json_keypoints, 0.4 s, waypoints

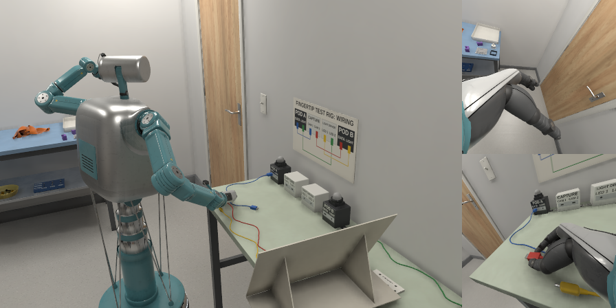R 317 -338 25, 29 79 -54, 94 -35 0, 6, tips 16 32 124, 16 62 125, 7 44 66. L 281 458 484, 72 -46 -52, -33 -88 33, 96, tips 15 12 123, 21 -106 124, 4 -106 125. Base. Camera -715 -1604 849, 61 71 -35, 75 -66 -4
{"right": {"points": [281.9, -432.8, 90.6, 304.7, -333.8, 25.4, 328.8, -342.7, 25.4], "thumb": [15.9, 32.4, 124.0], "index": [15.6, 62.2, 124.6], "middle": [6.6, 43.9, 66.0]}, "left": {"points": [194.4, 513.7, 546.4, 261.3, 407.0, 503.0, 299.7, 509.5, 464.9], "thumb": [15.1, 11.9, 123.1], "index": [21.2, -105.6, 124.3], "middle": [4.0, -106.2, 125.3]}, "base": [0.0, 0.0, 0.000]}

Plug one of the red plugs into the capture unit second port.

{"right": {"points": [286.8, -456.4, 146.3, 324.4, -362.8, 80.5, 342.1, -372.1, 80.5], "thumb": [16.3, 39.9, 122.2], "index": [15.7, 56.4, 123.6], "middle": [6.6, 45.0, 64.4]}, "left": {"points": [194.3, 514.0, 546.9, 261.2, 407.4, 503.0, 299.6, 510.1, 465.3]}, "base": [-0.2, -0.6, 0.000]}
